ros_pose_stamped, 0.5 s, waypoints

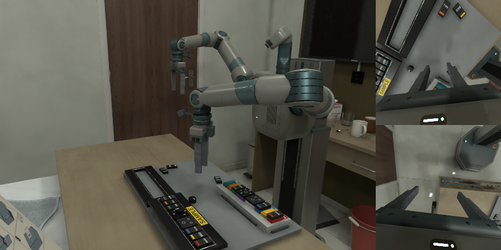R 383 -502 255, 0 0 -100, 0 100 0, 128. L 569 195 92, -1 0 -100, -71 -70 1, 56. Base. Camera 1018 1086 545, -39 -88 -28, -92 40 1
right_pose: {position: {x: 0.3832, y: -0.5017, z: 0.2552}, orientation: {x: 0.000, y: -1.000, z: 0.000, w: 0.001}}
right_gripper: {position: 0.1280}
left_pose: {position: {x: 0.5686, y: 0.1947, z: 0.0924}, orientation: {x: 0.923, y: -0.385, z: -0.005, w: 0.002}}
left_gripper: {position: 0.0563}
base: {forward: 0.0000, left: 0.0000, turn_left: 0.000}

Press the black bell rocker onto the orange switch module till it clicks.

right_pose: {position: {x: 0.3830, y: -0.5012, z: 0.2554}, orientation: {x: 0.000, y: -1.000, z: -0.001, w: 0.000}}
left_pose: {position: {x: 0.6403, y: 0.0703, z: 0.0835}, orientation: {x: 0.998, y: -0.055, z: -0.001, w: 0.003}}
base: {forward: -0.0005, left: 0.0000, turn_left: 0.001}
